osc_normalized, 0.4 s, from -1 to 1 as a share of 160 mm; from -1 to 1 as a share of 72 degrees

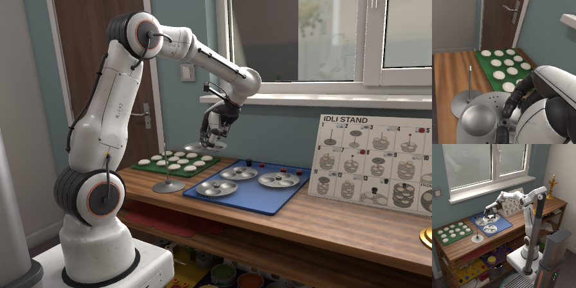R 599 80 1000, -29 25 -92, 67 75 -1, 6, tips 24 46 154, 27 83 157, 9 64 89, -14 61 79, -31 60 72. Base. Camera -337 -601 1312, 80 54 -25, 54 -84 -6

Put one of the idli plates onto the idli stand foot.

[-0.058, 0.537, 0.182, -0.004, -0.003, -0.154, 1.00, 0.000, 0.000, 0.000, 0.000, 0.000, 0.000, 0.000, 0.000, 0.000, 0.000, 0.000, 0.000, 0.000, 0.000, 0.000, 0.000, 0.000, 0.000]
